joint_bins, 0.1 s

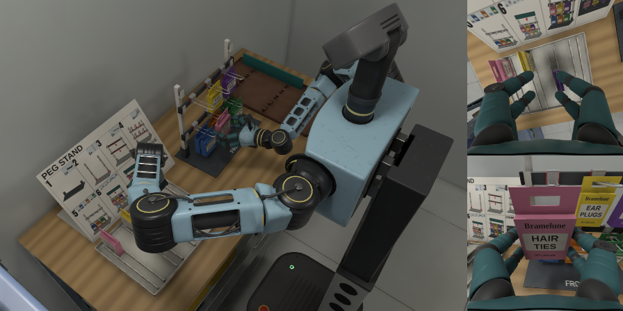R joints 49 40 -105 112 141 75 19, 494 -95 987, 97 11 -23, 11 -99 0, 65, tips 19 -40 131, 19 41 131, -19 41 131, -19 -40 131. L joints 97 52 -119 99 -102 56 -55, 531 254 994, 25 -1 -97, -29 -95 -7, 33, tips 19 24 131, 19 -25 131, -19 -24 131, -19 25 131. Torso joints 836. Base. Camera -84 669 2015, 36 -52 -77, -82 -58 0

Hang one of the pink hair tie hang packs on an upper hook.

128 128 128 128 128 128 127 115 128 128 128 128 128 128 128 128 128 128 128 128 121 133 129 117 126 116 126 76 128 128 128 128 128 128 128 128 128 128 128 128 128 128 128 128
